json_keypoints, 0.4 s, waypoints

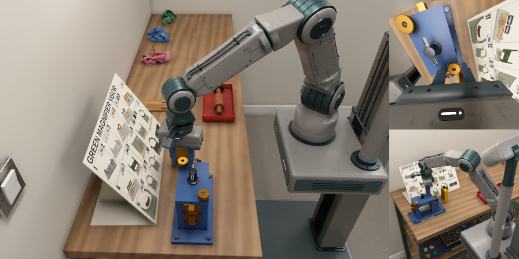R 504 276 1027, 0 0 -100, 98 -18 0, 37. Base. Camera 431 913 1684, 4 -76 -65, -100 -4 -2
{"arm": {"points": [504.3, 275.6, 1146.8, 475.6, 280.8, 1026.9, 531.9, 270.5, 1026.7]}, "base": [0.0, 0.0, 0.000]}

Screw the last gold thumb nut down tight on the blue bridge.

{"arm": {"points": [504.0, 275.4, 1147.4, 483.9, 254.8, 1027.5, 523.2, 296.4, 1027.4]}}
